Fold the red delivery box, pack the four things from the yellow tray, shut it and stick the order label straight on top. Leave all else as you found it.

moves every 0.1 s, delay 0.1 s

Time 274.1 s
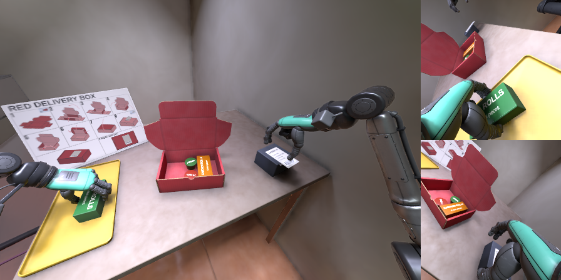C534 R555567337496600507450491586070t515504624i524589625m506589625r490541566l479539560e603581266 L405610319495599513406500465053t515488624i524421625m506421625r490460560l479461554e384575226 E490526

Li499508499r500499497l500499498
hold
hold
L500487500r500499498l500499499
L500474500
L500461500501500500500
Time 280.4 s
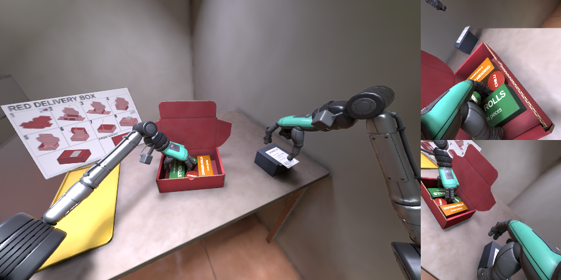C534 R555567337496600507450491586070t515504624i524589625m506589625r490541566l479539560e603581266 L470608352488598513402490485066t515494625i524413626m507413625r490460562l478460557e419574271 E490526

Lr500500502
L499499499r500500502
L500496499r500500502
L501492499r500500502l501501501
L501487500
L501483500
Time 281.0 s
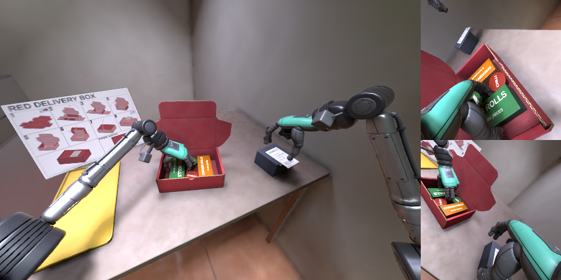C534 R555567337496600507450491586070t515504624i524589625m506589625r490541566l479539560e603581266 L470605352488598513402490485066t515494625i524413626m507413625r490460566l479461560e419573271 E490526

L503480499e497491504
L504476497
L505471495
L506466494
L508462493
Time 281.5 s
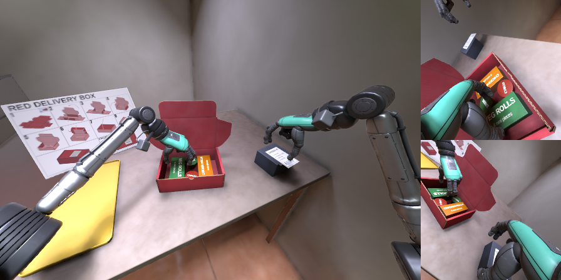C534 R555566337496600507450491586070t515504624i524589625m506589625r490541566l479539560e603581266 L472592351488598513402490485066t515494625i524413626m507413625r490460566l479461560e418568274 E490526

L508463492
L506475494
hold
hold
hold
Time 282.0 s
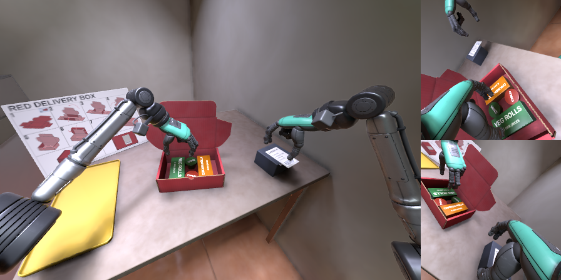C534 R555566337496600507450491586070t515504624i524589625m506589625r490541566l479539560e603581266 L474582348488598513402490485066t515494625i524412626m507413625r490460566l479461560e419565275 E490526

hold
L500499500
R500498499
R500499500e501503506 Le499504503
R500500500e501506508 Le498507505
R500502500e500507507 L500502500
L500498501
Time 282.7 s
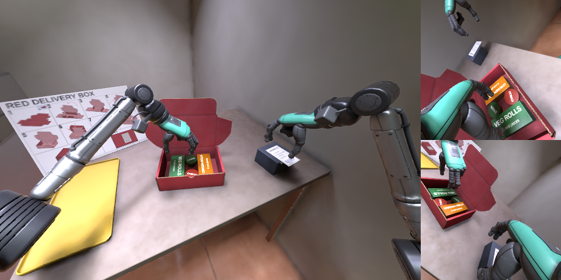C535 R556564336496600507450492586070t515504624i524589625m506589625r490541566l479539560e604579267 L474579347488598512402490485066t515494625i524412626m507413625r490460566l479461560e418564275 E490526

hold
hold
hold
hold
Re496503502
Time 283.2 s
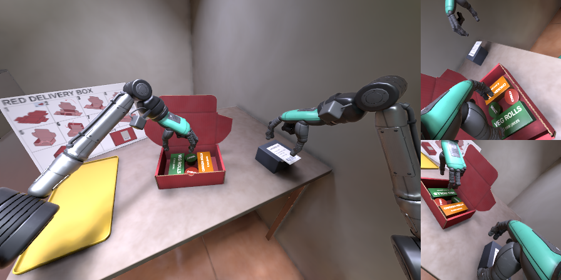C535 R556563336496600507450491586070t515504624i524589625m506589625r490541566l479539560e604579267 L474578347488598513402490485066t515494625i524412626m507413625r490460566l479461560e418563275 E490526

Re486511507
Re476517511
Re470518513
Re469516512
Re471513511
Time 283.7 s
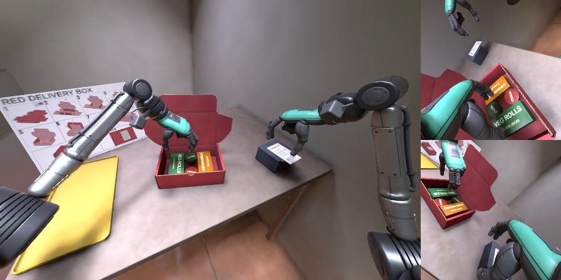C535 R556563335495600507450491586070t515504624i524589625m506589625r490541566l479539560e592586271 L474578347488598513402490485066t515494625i524412626m507413625r490460566l479461560e418563275 E490526

hold
hold
hold
R480490504503504501500t500504500i500497500m500497500e505490507 L495499495500493497500t500498500i500502500m500503500
R459481509505508501500t500509500i500491500m500492500e512478514 L489499491499486493500t500493500i500508500m500508500
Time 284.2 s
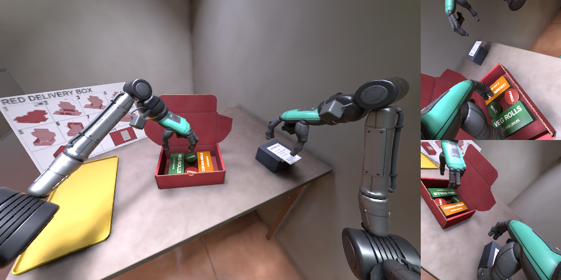C535 R555562336495600507451491587070t515504624i524589625m506589625r490541566l479539560e589587274 L474578347488598512402490484066t515494625i524413626m507413625r490460566l479461560e417564274 E490526

R447476511506510501500t500513500i500488500m500488500e514467521 L485499489499482491500t500489500i500511500m500510500
R446476510506510502500t500512500i500488500m500488500e508465525 L485498489499482491500i500504500m500505500
R448477510506510503500t500510500i500493500m500490500e491471529 L486499489499482491500t500497500i500504500m500504500
R449478511507510503500t501509499i499495499m500496499r500500499l500500499 L487500490499482491500t500502500i500501500m500501500
R447477511507510503500t500499500i500498500m500499500l500499500 L487500489499482492500t501494499i500506499m500505499r500500499l500500499
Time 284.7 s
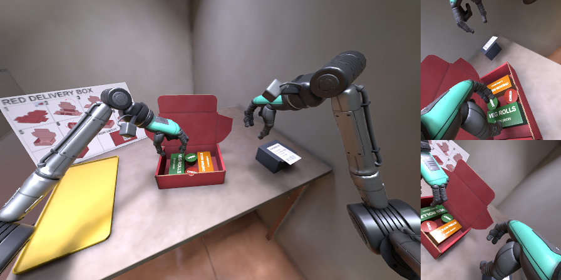C535 R530551342495598518467481592039t515520624i524575625m506573625r490541566l479539560e587572287 L468578341500600509411504455047t515484625i524422626m507422625r490460566l479461560e408572264 E490526

R447477511507510502500t500501500i500497500m500499500 L485501488499483492500t500499500i500502500m500501500r500499500
R448476511507510502500t501512498i500493499m500493499r500500499l501500499 L482504488500482493500t500493499i500504499m500504499r500500499
R448476511506510502500t500501500i500499500m500499500r500500501l501500500 L478509488500481495500t500501500i500499500m500499500r500500501
R448477511506510502500t500507499i500496500m500497500r501500500 L473516487499481497500t500501500
R450478512507509502500t499494501i500503501m500502501r500500501l500500501 L470519487499482499500m500498501l500500501
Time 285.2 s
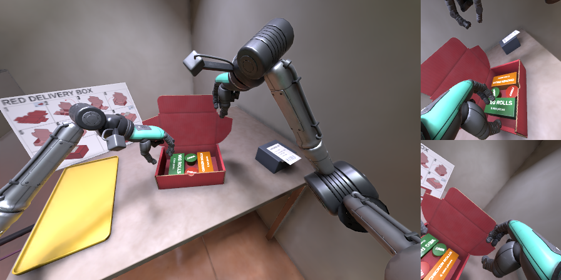C535 R503539348497595530484470594028t516527623i523569625m506570624r490540566l479539559e564560301 L459580335509599511431514429040t515481624i524425625m507425624r490460566l479461559e399579250 E490526

R458481520506507502500 L477515491500488500500
R467485529504506502500e475474507 L489507495500494500500
R480490542i500501500m500501500e488472506 L497502499
R490494548e495475504
R497497535501500501500e499485502 L501500501500500501500
